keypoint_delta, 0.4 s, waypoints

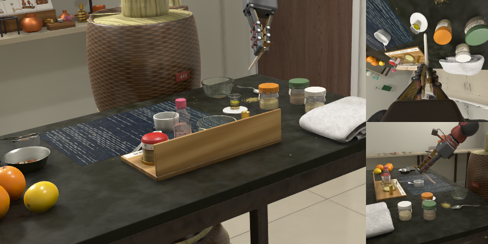R 197 352 1674, -6 68 -73, 95 26 17, 7. Camera 540, -2 32 95, 100 6 0

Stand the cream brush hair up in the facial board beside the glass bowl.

R445526414531417450519407444
